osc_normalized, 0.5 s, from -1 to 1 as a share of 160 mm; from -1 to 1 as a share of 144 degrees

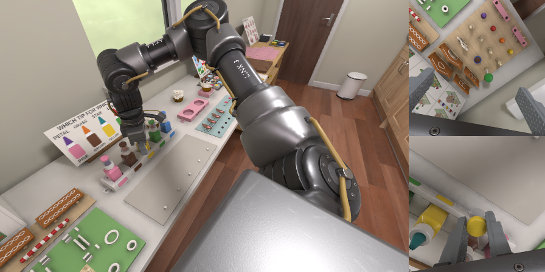R 529 -265 119, 0 0 -100, -83 55 0, 24. L 421 320 332, 0 0 -100, -72 69 1, 110. Base. Camera 101 -67 553, 46 -59 -67, -79 -61 0

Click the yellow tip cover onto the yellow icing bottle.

[0.424, -0.200, 0.200, 0.002, 0.001, 0.000, 0.74, 0.000, 0.000, 0.000, 0.000, 0.000, 0.000, -1.00, 0.000, 0.000, 0.000]
